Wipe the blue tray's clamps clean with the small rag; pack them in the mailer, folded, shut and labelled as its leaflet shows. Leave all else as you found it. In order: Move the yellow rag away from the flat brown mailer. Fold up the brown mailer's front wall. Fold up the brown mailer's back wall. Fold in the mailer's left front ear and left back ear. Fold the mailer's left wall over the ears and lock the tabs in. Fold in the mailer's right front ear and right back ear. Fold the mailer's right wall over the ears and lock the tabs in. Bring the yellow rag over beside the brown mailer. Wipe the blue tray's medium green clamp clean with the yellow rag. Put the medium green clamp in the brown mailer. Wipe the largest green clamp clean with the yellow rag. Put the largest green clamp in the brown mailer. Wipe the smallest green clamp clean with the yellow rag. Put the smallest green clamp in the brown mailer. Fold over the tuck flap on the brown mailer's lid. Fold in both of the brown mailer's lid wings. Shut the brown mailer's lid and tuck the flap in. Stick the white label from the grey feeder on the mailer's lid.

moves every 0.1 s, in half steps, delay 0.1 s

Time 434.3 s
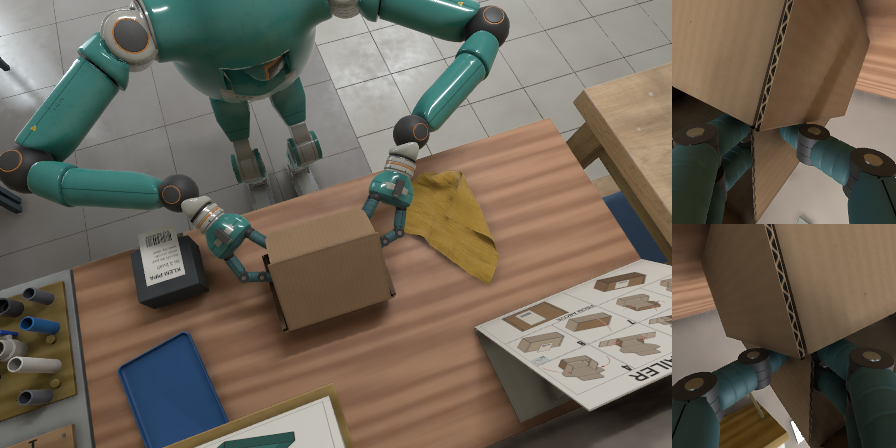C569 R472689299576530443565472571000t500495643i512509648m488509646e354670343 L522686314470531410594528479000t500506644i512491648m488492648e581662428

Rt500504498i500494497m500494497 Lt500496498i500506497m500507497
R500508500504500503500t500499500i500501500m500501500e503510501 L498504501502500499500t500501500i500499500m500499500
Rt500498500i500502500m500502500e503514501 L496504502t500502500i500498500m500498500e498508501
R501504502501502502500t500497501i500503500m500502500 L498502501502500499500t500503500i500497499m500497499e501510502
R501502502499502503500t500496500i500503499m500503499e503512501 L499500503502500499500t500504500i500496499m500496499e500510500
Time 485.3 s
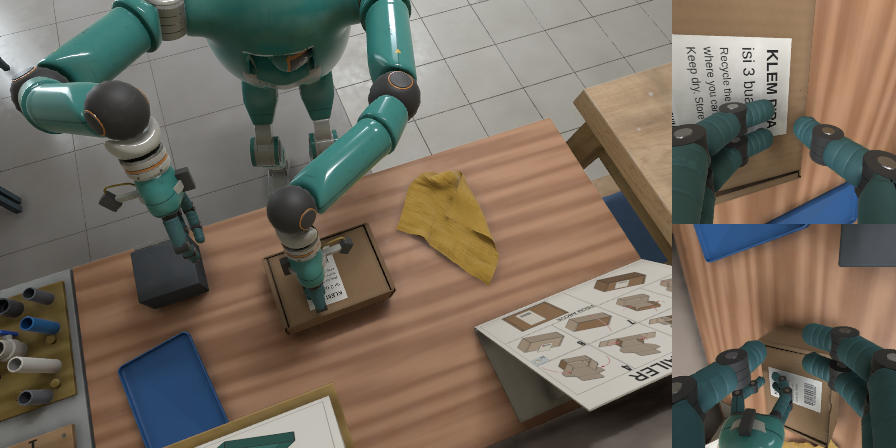C569 R443655301517587454470549581024t500479645i512520646m488520646e377640362 L494685288514591462531460414014t500515645i512485647m488485647e527646370

L497534512
L500526500
L503518496m500497501
L504498494m500495502
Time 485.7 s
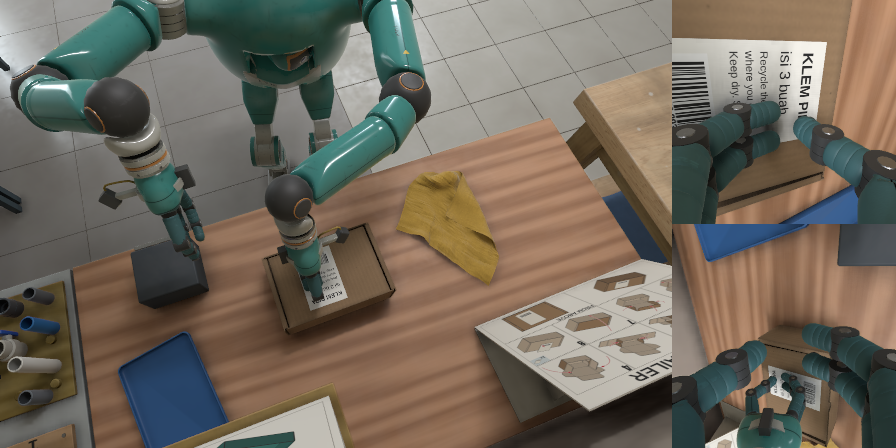C569 R443654302517587454470550581024t500479645i512520646m488520646e377640362 L493688292514591462531459414008t500515645i512490645m488490645e532648370

L507480496i500495503m500494503
L533480508i500495502m500495502
L554494520i500499500m500499500
L541520516
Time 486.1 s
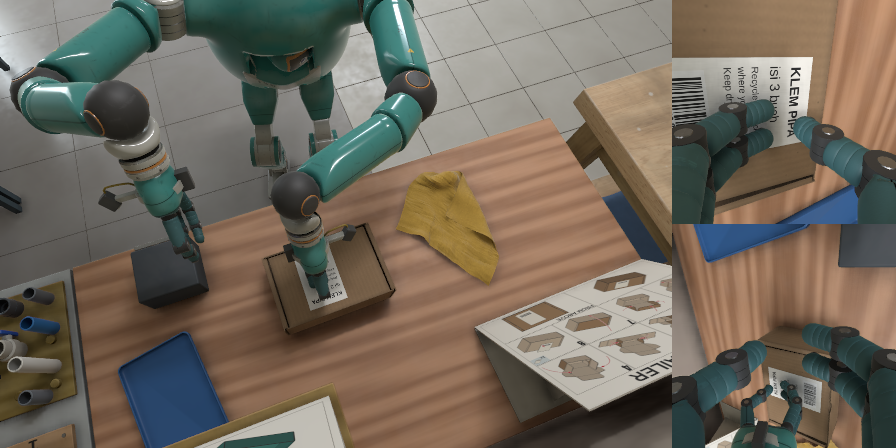C569 R443655302517587454470549581024t500479645i512520646m488520646e377640362 L497685293514591462532459414014t500515645i512485647m488485647e535647370

L513534505i500501499m500501499
L500526500
L501518497i500498502
L502496495i500496503m500495503
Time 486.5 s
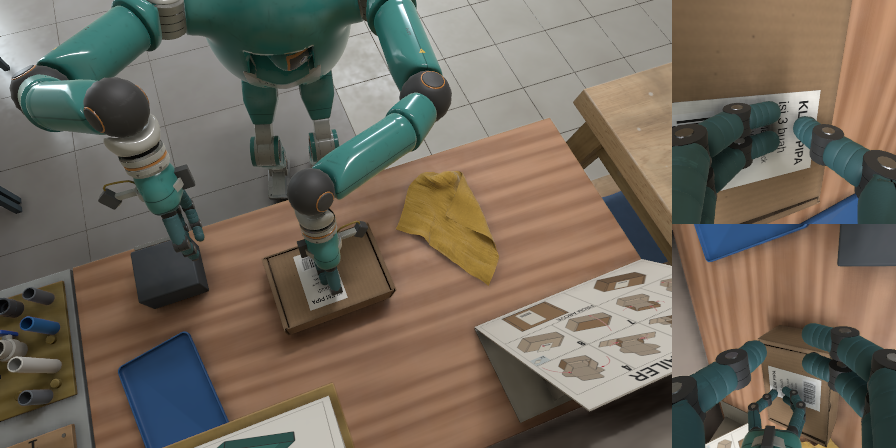C569 R443655302518587454470550581024t500479645i512520646m488520646e377640362 L501688295514591462531459414009t500515645i512490644m488490644e542649372

L502478495i500495503
L500478496i500496502m500496502
Li500499500m500499500
Lm500501500
